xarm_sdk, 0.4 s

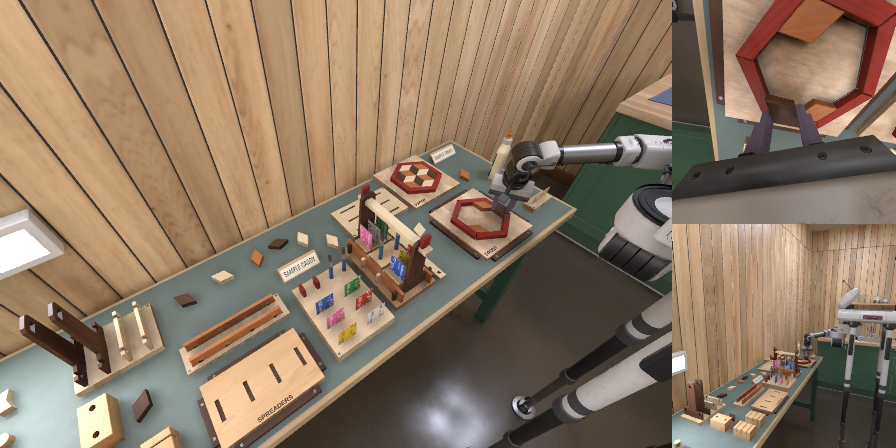R 574 -154 72, 8 -16 -98, 87 49 0, 33. Base. Camera 243 703 809, 58 -38 -72, -58 -82 -4
arm.set_servo_cartesian([574.1, -153.7, 72.4, -179.8, 10.1, 119.3])
arm.set_gripper_position(254)
base.move(0.0, 0.0, 0.0)

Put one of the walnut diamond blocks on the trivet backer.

arm.set_servo_cartesian([573.5, -154.4, 68.8, -179.7, 10.2, 119.1])
arm.set_gripper_position(178)
